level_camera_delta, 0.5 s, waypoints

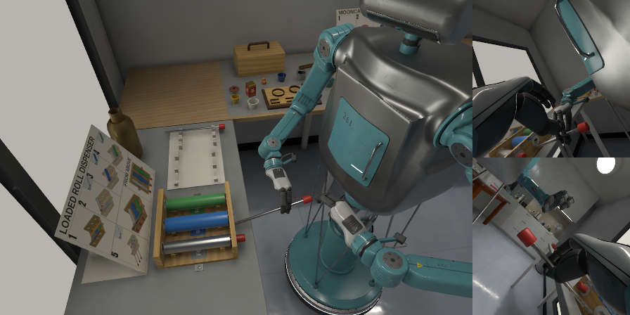R 131 831 579, 8 82 -57, 10 -58 -81, 0, tips 15 43 123, 21 52 125, 4 52 124. L 231 712 500, -24 64 73, 51 73 -46, 40, tips 15 -20 125, 21 -75 125, 4 -74 125. Base. Camera 1660, -3 71 70, 100 4 0

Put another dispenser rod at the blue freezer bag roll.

R500500500t502508497i499493497m500499500 L477567580474532505501t500500500i500500501m500500500 B500500500
